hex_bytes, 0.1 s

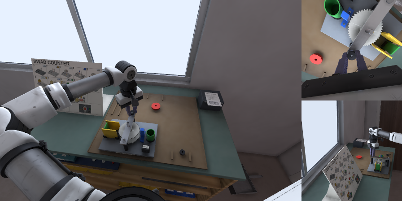R -92 477 424, 1 100 -1, -80 0 -60, 22. Base. Head -20 43. Camera 597, 0 69 73, 100 0 0

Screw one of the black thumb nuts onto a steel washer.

8018008007FF7E9A7EDD4800800800800800
